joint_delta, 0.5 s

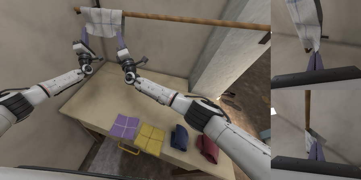R joints 60 -7 -73 53 -80 -42 18, 709 150 1145, 83 37 42, 50 -14 -85, 2. L joints 58 36 -68 62 -72 -53 57, 771 368 1141, 85 21 48, 51 -13 -85, 2. Torso joints 390. Base. Head 6 49. Camera 148 8 1356, 66 7 -75, 10 -100 0

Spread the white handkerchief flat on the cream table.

R459520574656699519267498 L490613523699683547287498 B500500500
